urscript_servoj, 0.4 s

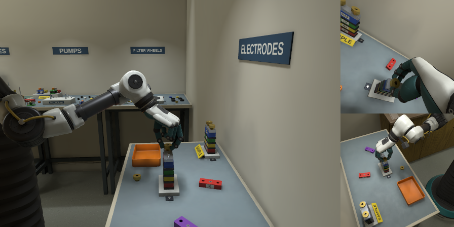R joints 21 36 89 11 -81 39, 504 -513 138, 0 0 -100, 74 -67 0, 18, tips 16 29 124, 24 62 125, 6 61 125, -10 40 58, -21 40 52. Torso joints 441. Base. Camera 110 -1108 432, 54 80 -26, 83 -56 0
servoj([0.3585, 0.6201, 1.5579, 0.1938, -1.4212, 0.6846])
rq_move(208)
set_thumb([0.016, 0.029, 0.124])
set_index([0.024, 0.062, 0.125])
set_middle([0.006, 0.061, 0.125])
set_ring([-0.010, 0.040, 0.058])
set_little([-0.021, 0.040, 0.052])
set_torso([0.441])
set_base([0.000, 0.000, 0.0000])

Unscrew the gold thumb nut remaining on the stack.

servoj([0.3104, 0.8633, 1.5143, 0.9158, -1.1974, -0.0990])
rq_move(247)
set_thumb([0.015, 0.043, 0.120])
set_index([0.022, 0.053, 0.122])
set_middle([0.006, 0.055, 0.123])
set_ring([-0.010, 0.041, 0.056])
set_little([-0.021, 0.042, 0.051])
